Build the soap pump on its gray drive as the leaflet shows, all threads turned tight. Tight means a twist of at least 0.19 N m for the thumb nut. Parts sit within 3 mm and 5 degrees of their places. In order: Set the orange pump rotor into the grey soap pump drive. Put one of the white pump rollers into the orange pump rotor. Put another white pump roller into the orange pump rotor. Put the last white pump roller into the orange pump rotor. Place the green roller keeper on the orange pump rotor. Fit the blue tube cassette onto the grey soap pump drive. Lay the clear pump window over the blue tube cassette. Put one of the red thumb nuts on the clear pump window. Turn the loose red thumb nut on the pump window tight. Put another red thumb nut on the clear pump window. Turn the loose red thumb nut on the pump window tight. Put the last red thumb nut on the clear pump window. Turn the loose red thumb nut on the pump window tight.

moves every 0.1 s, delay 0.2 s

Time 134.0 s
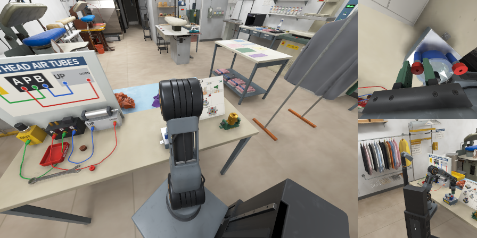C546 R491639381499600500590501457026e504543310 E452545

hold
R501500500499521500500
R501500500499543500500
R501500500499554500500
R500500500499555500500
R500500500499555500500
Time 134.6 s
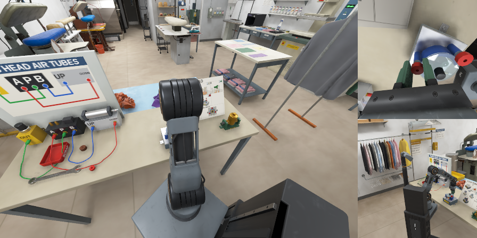C546 R491639381499600500567501426026e503543311 E452545

R500500500499555500500
R500500500499555500500
R500500500499555501500
R500500500499555501500
R501500500499555501500
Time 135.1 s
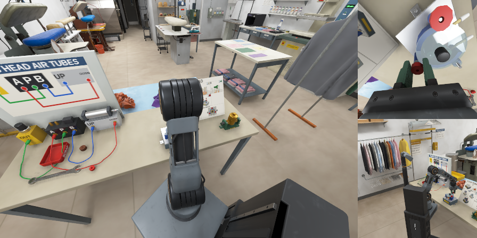C546 R491639381499600500476500403026e503543310 E452545

R501500500499554501500
R501500500499554501500
R500500500499555501500
R500499500499554501500
R501499500499554501500
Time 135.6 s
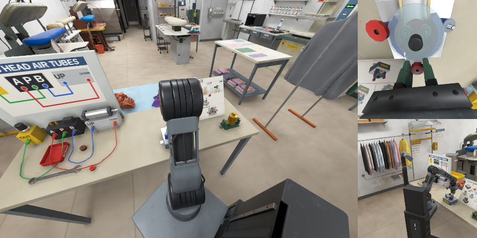C546 R491639381500600501406500467026e503543310 E452545

R501499500499554502500
R501499500500554502500
R501499500500555501500
R501499500500555501500
R501499500500554501500
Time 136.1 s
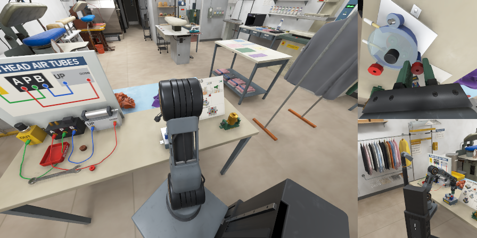C546 R491639381499600500420500560026e503543310 E452545

R501499500500554501500
R501499500500554501500
R501499500500555501500
R501499500500555501500
R501499500499555500500
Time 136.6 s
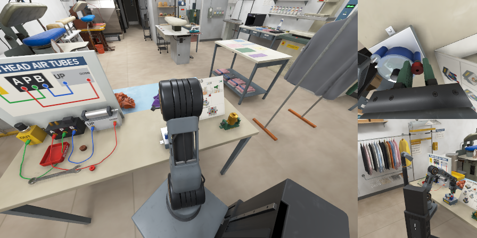C546 R491639381499600500505500600026e503543311 E452545

R501499500499554500500
R501499500499555501500
R501499500499550501510
R501499500499533501509
hold
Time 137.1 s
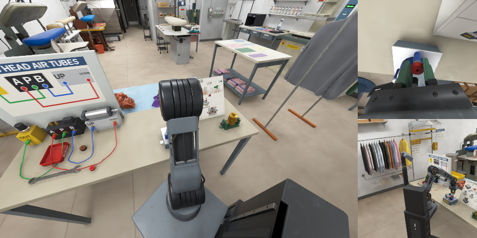C546 R491639381499600500586501552026e503543311 E452545

R501499499500502500500
R500500500500496500500
R499500500500477500500
R500500500500456500500
R500500500500444500500
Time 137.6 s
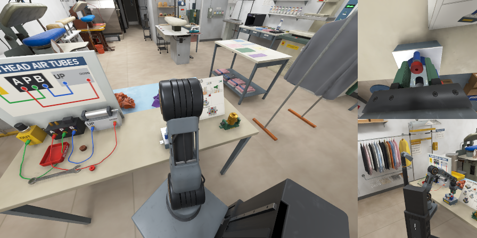C546 R491639381499600500592501538035e503543310 E452545

R500500500500442500500
R500500500501442500500
R500500500501442500500
R500500500501442500500
R500500500500441500500
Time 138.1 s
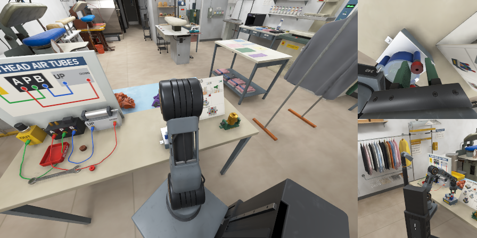C546 R491639381499600500518500598035e503543311 E452545

R500500500500441499500
R500500500501442500500
R500500500501443500500
R500500500501442500500
R500500500500442500500
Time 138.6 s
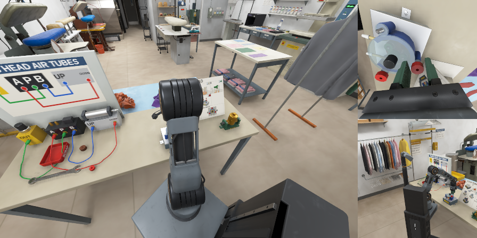C546 R491639381499600500424499565035e503543311 E452545

R500500500500442500500
R500500500501442499500
R500500500501442499500
R500500500500442500500
R500500500500443500500
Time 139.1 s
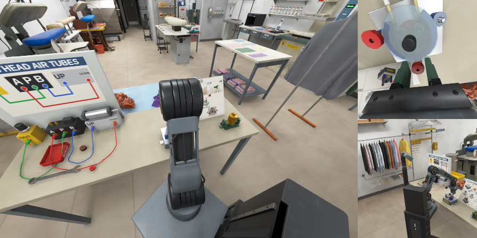C546 R491639381499600500406499467035e503543311 E452545

R500500500501442500500
R500500500501442500500
R500500500501442500500
R500500500501442500500
R500500500501442499500
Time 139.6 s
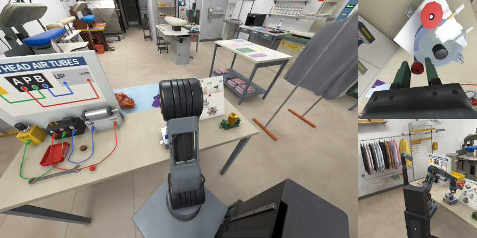C546 R491639381499600500481500402035e503543311 E452545

R500500500500442499500
R500500500500442500500
R500500500500442500500
R500500500501443500500
R500500500501446500500
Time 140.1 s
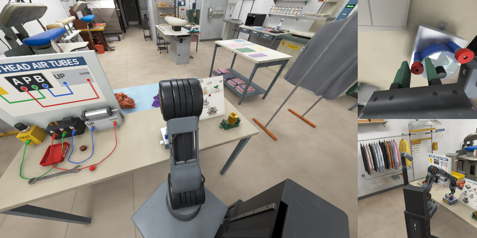C546 R491639381499600499576501435035e503543311 E452545

R500499500501465500500
hold
R500500500500498500500
R500500500500500500480
R500500500
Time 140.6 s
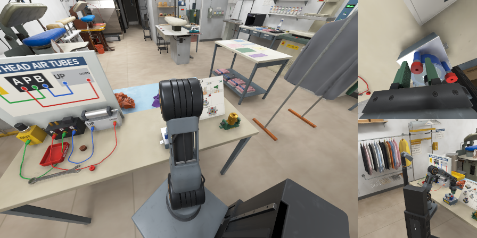C546 R491639381499600500600501491035e503543310 E452545

hold
hold
hold
hold
hold
hold
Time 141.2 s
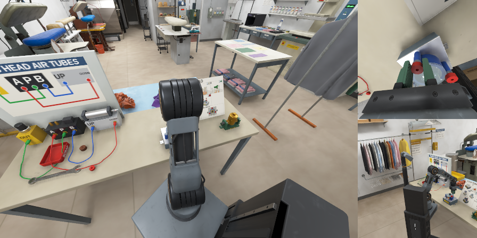C546 R491639381499600500600501491025e503543310 E452545

R501500500499524500500
R501500500499547500500
R501500500499557500500
R501500500499558500500
R501500500499558500500
R501500500499558500500
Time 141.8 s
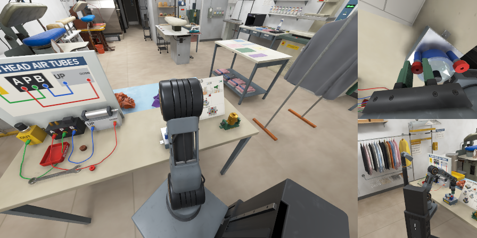C546 R491639381499600500582501442024e504543310 E452545

R501500500499558500500
R501500500499558500500
R501500500499558501500
R501500500498558501500
R501500500498559501500
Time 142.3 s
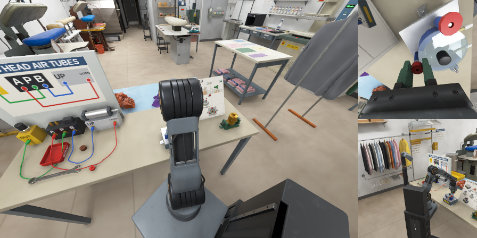C546 R491639381499600501492501400024e503543310 E452545

R501500500499559501500
R501500500499559501500
R501500500499559501500
R501500500499559501500
R501500500499558501500
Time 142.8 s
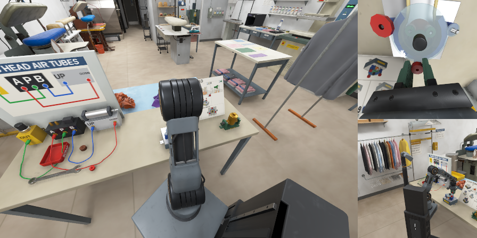C546 R491639381500600500410500457024e503543310 E452545

R501500500500558501500
R501500500500559501500
R501500500500558501500
R501500500500558501500
R501500500500559501500
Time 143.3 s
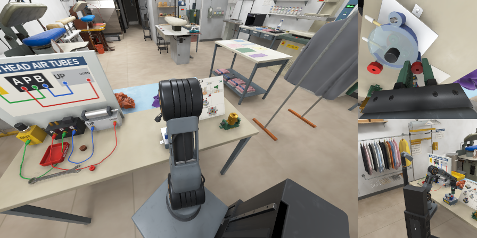C546 R491639381500600500418500557024e503543311 E452545

R501500500500559501500
R501500500500559501500
R501500500500559501500
R501499500499558501500
R501499500499559501500
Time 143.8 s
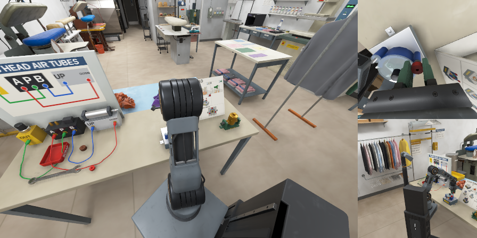C546 R491639381499600500508500600024e503543311 E452545

R501499500499558501500
R501499500499554501510
R501499500499535501500
R501499500500515501500
hold
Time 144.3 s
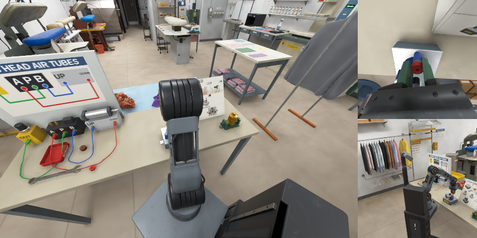C546 R491639381499600500589500546024e503543310 E452545

hold
hold
R499500500500496500500
R500500500500478500500
R500500500500458500500
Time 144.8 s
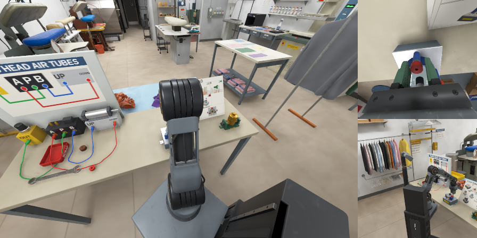C546 R491639381499600500594501533034e503543310 E452545

R500500500500448500500
R500500500500446500500
R500500500501445500500
R500500500501445500500
R500500500501446499500
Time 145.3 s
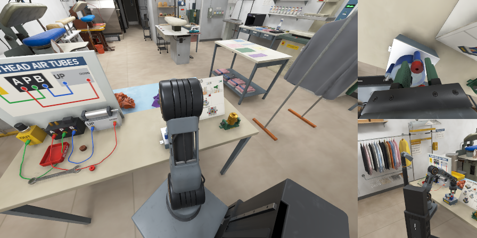C546 R491639381499600500552501586034e503543311 E452545

R500500500500446499500
R500500500500445500500
R500500500500445500500
R500500500501446500500
R500500500501446500500
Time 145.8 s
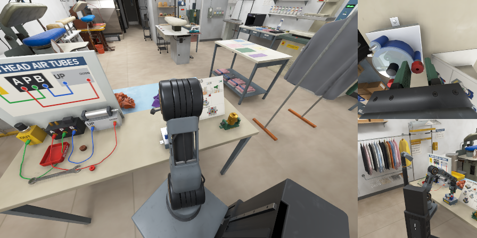C546 R491639381499600500457500590034e503543311 E452545

R500500500500445500500
R500500500500446500500
R500500500501446500500
R500500500501446500500
R500500500501446499500
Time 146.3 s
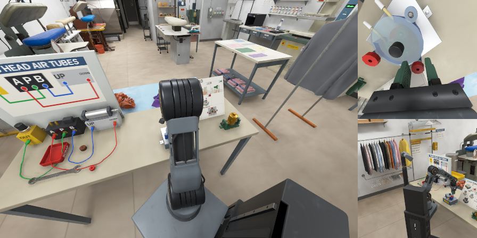C546 R491639381499600500401499514034e503543311 E452545

R500500500500445499500
R500500500500445500500
R500500500500445500500
R500500500501446500500
R500500500501446500500
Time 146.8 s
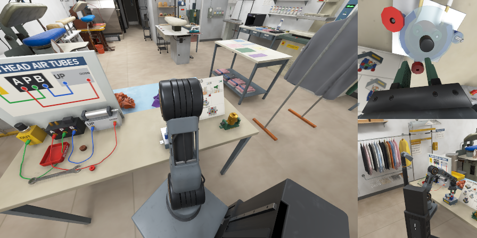C546 R491639381499600500433499426034e503543311 E452545

R500500500501445500500
R500500500501446499500
R500500500501446499500
R500500500500445500500
R500500500500445500500
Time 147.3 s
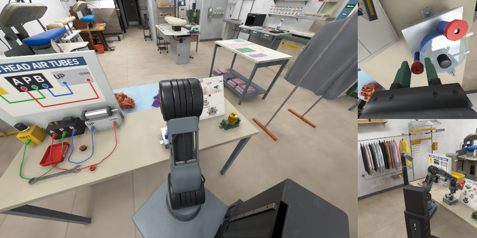C546 R491639381499600500525500403034e503543310 E452545

R500500500500450500500
R500500500501468500500
R500500500500487500500
hold
R500500500500500500480
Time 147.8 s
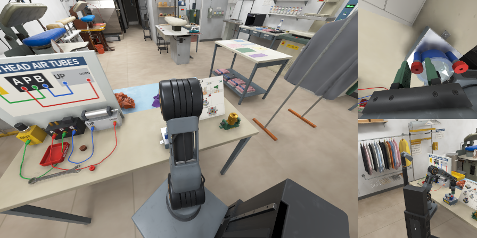C546 R491639381499600500590501456034e503543311 E452545

hold
hold
hold
hold
hold
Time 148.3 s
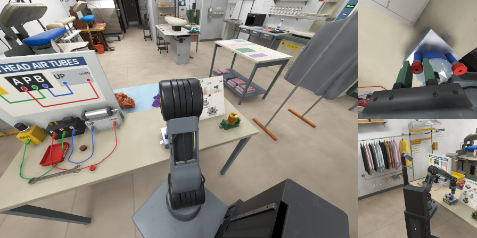C546 R491639381499600500591501458025e503543311 E452545

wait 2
R500500499500522500500
R500500499499544500500
R500500499499554500500
R500500500499555500500
R500499500499554501500
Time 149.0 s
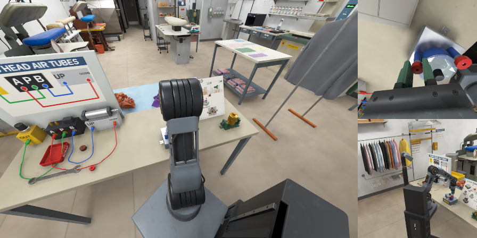C546 R491639381499600500574501433024e503543310 E452545

R500499500499554501500
R500499500499555501500
R500499500499555501500
R500499500499554501500
R500499500499555501500
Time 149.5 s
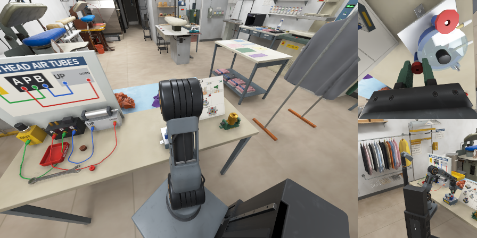C546 R491639381499600501485500401024e503543310 E452545

R500499500499555501500
R500499500499555502500
R500499500499555502500
R501499500499555502500
R501499500499555501500
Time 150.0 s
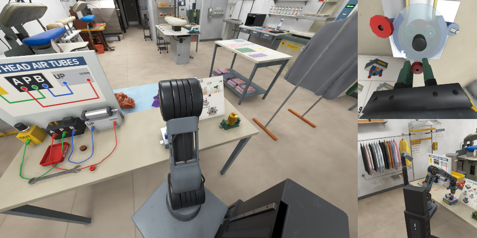C546 R491639381500600500409500458024e503543310 E452545

R501499500500554501500
R501499500500555501500
R501499500500554501500
R501499500500554501500
R501499500500555501500
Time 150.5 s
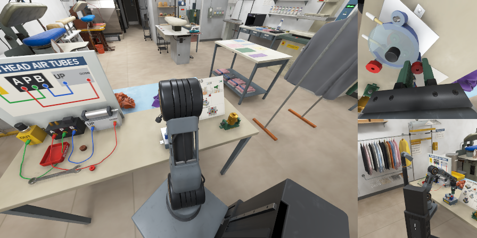C546 R491639381500600500415500552024e503543311 E452545

R501499500500555501500
R501499500500554501500
R501499500500555501500
R501499500500555501500
R501499500500555501500
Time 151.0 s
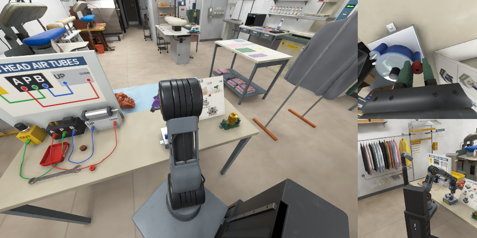C546 R491639381500600500495500600024e503543311 E452545

R501499500500554501500
R501499500500555501500
R501499500500551501510
R501499500500533501500
hold
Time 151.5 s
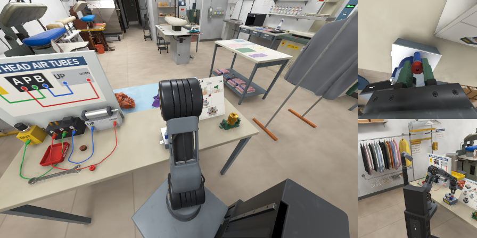C546 R491639381500600500581500559024e503543311 E452545

R501499499500502501500
hold
hold
R500500500500496500500
R500500500500478500500
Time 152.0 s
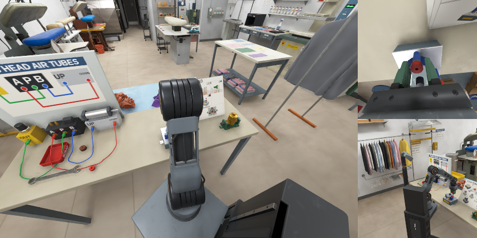C546 R491639381499600500594501533034e503543311 E452545

R500500500500458500500
R500500500500448500500
R500500500501446500500
R500500500501446500500
R500500500500445500500
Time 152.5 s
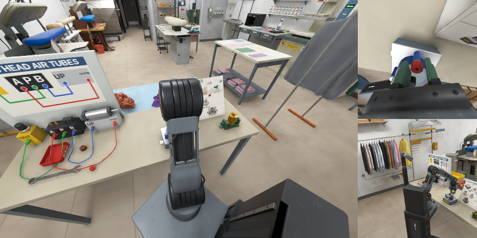C546 R491639381499600500567501574034e503543311 E452545

R500500500500445500500
R500500500500446500500
R500500500501445500500
R500500500501446500500
R500500500501446500500
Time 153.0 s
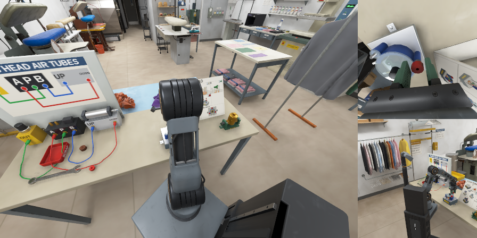C546 R491639381499600500476500597034e503543311 E452545

R500500500500446500500
R500500500500446499500
R500500500501445499500
R500500500501446500500
R500500500500446500500
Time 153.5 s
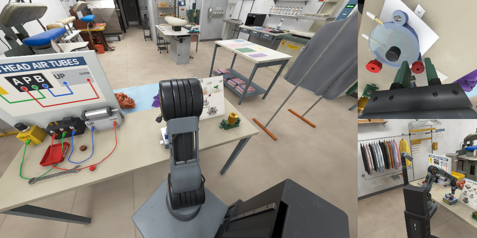C546 R491639381499600500406499534034e503543311 E452545

R500500501500446500500
R500500500501445500500
R500499500501446500500
R500499500501446499500
R500500500500446499500
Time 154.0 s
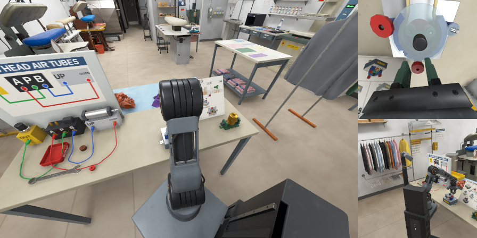C546 R491639381499600500420499440034e503543311 E452545

R500500500500446500500
R500500500500445500500
R500500500501445500500
R500500500501445500500
R500500500501446500500
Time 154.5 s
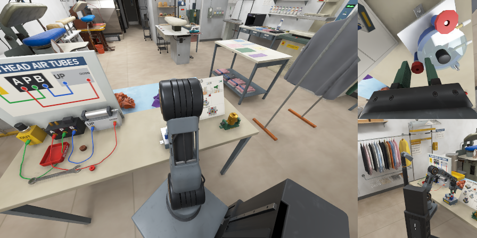C546 R491639381499600500504500400034e503543311 E452545

R500500500501446500500
R500500500500449500500
R500500500500468499500
R500500500500487500500
hold
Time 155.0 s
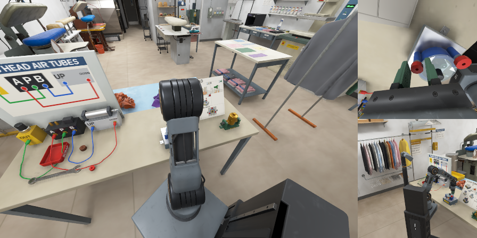C546 R491639381498600500585501447034e503543311 E452545

R500500500500500500480
hold
hold
hold
hold
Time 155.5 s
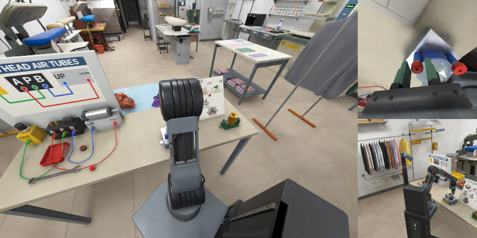C546 R491639381499600500590501457033e503543311 E452545

hold
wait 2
R501500500500523500500
R501500500500545500500
R501500500500555500500
R501500500499556500500
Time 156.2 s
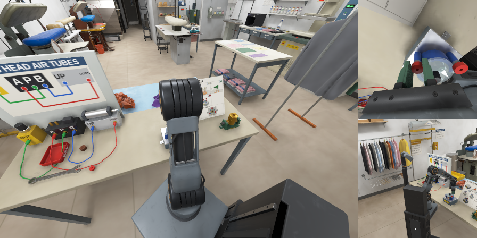C546 R491639381499600500585501447024e503543311 E452545

R500500500499557501500
R500500500499557501500
R500500500499557501500
R500500500499557501500
R500500500499556501500
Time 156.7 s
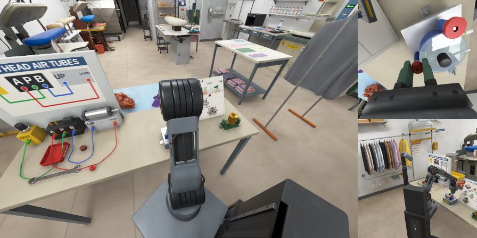C546 R491639381499600500501500400024e503543311 E452545

R501499500499557501500
R501499500499556501500
R501499500499556501500
R501499500499557501500
R501499500499556502500
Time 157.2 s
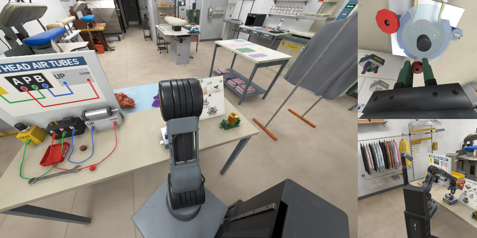C546 R491639381500600500416500446024e503543310 E452545

R501499500499557502500
R501499500500557501500
R501499500500557501500
R501499500500556501500
R501499500500549501500
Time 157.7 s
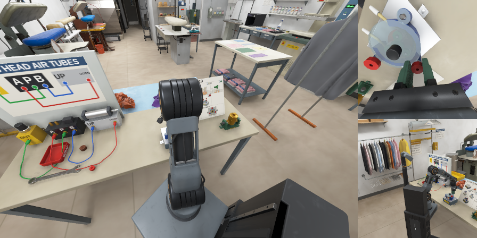C546 R491639381500600500410500543024e503543311 E452545

R501499500500541501500
R501499500500529501500
R501499500500519501500
R501499500500514501500
R501499500500513501500
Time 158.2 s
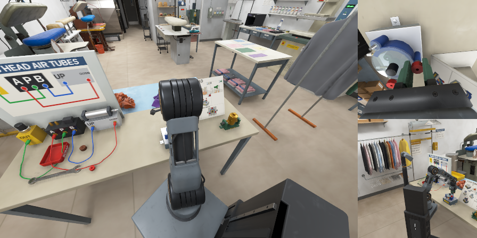C546 R491639381499600500466500594024e503543311 E452545

R501499500500513500500
R501499500500513500500
R501499500500511500500
R501499500500510500500
R501499500500510500500
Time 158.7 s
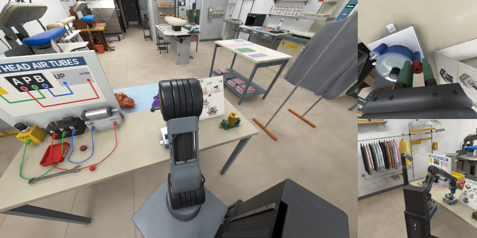C546 R491639381499600500488500599024e503543311 E452545

R501499500500510500500
R501499500500509500500
R501499500500509500500
R500500500500499500500
hold
